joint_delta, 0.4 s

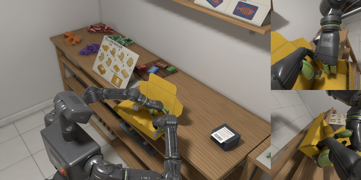R joints 69 40 -50 98 86 -78 -46, 527 -125 884, 35 -2 -94, 2 100 -2, 9, tips 14 37 122, 22 62 124, 6 61 124, -10 41 57, -22 41 51. L joints 84 20 -72 89 68 -50 23, 563 -88 936, 19 -32 -93, -61 70 -37, 42, tips 15 -18 124, 23 -75 125, 6 -75 125, -10 -40 66, -22 -40 59. Torso joints 267. Base. Camera -303 -823 2022, 53 59 -61, 74 -67 0

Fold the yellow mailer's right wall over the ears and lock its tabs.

R491506509501509512493491t505530485i498483493m499483491r500502499l501499500 L500500500501499500501499t500500500i500501501m500499500r500500500l500500499 B500500500
